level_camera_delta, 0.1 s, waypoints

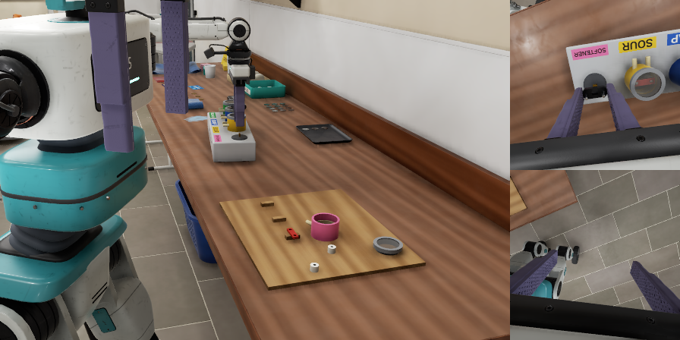R -102 139 515, 0 100 0, -23 0 -97, 128. L -41 413 1516, 1 100 0, -12 0 99, 41. Base. Camera 531, 0 35 94, 100 -1 0

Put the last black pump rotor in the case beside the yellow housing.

R501500500 L500530500500500500490 B500500500
